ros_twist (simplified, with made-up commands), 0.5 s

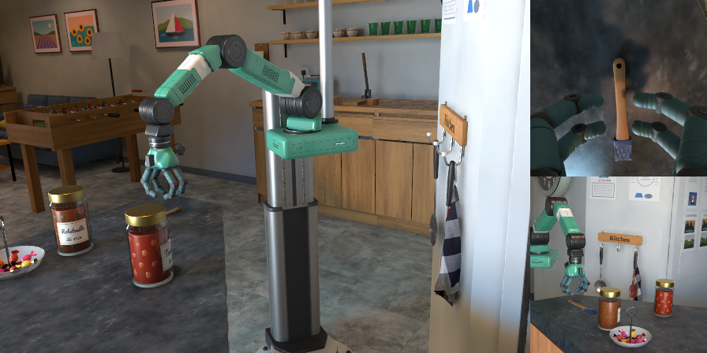R 354 -532 53, 0 0 -100, 78 63 0, 31, tips 18 -23 131, 18 23 131, -18 23 130, -18 -23 131. Camera 1779 -641 484, -93 27 -26, 29 96 -5

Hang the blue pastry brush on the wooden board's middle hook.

twist: {linear: {x: 0.004, y: 0.005, z: -0.071}, angular: {x: 0.00, y: 0.00, z: 0.04}}
gripper: {position: 0.031}
thumb: {thumb_x: 0.000, thumb_y: 0.000, thumb_z: 0.000}
index: {index_x: 0.000, index_y: 0.000, index_z: 0.000}
middle: {middle_x: 0.000, middle_y: 0.000, middle_z: 0.000}
ring: {ring_x: 0.000, ring_y: 0.000, ring_z: 0.000}
